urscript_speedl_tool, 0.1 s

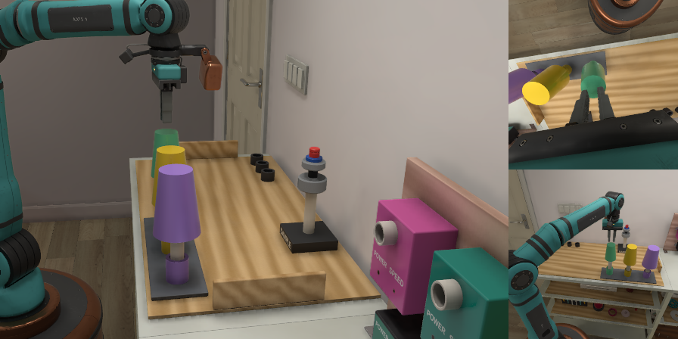R -187 323 1257, 0 100 0, -30 0 95, 17. Base. Camera 1436, 1 33 94, 100 -4 0

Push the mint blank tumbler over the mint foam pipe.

speedl(in_tool([0.000, 0.001, 0.045, 0.00, 0.00, 0.00]), a=5)
rq_move(254)
set_base([0.000, 0.000, 0.00])
